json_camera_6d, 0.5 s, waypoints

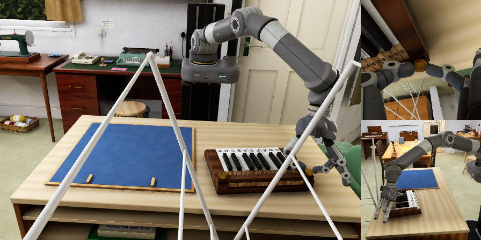R 397 156 897, -6 97 22, 93 13 -34, 18, tips 0 -22 158, 30 105 172, 0 18 160, -30 99 174. Base. Camera 570, 3 -91 -42
{"arm": {"position": [0.397, 0.156, 0.897], "rotation": [0.355, -0.183, 0.917, 0.933, 0.128, -0.336], "gripper": 0.018, "thumb": [0.000, -0.022, 0.158], "index": [0.030, 0.105, 0.172], "middle": [0.000, 0.018, 0.160], "ring": [-0.030, 0.099, 0.174]}, "base": [0.000, 0.000, 0.000]}

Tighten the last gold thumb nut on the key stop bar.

{"arm": {"position": [0.397, 0.158, 0.897], "rotation": [0.850, 0.016, 0.527, 0.493, 0.329, -0.806], "gripper": 0.003, "thumb": [0.000, -0.014, 0.154], "index": [0.030, 0.108, 0.170], "middle": [0.000, 0.003, 0.153], "ring": [-0.030, 0.095, 0.176]}, "base": [0.000, 0.000, 0.000]}
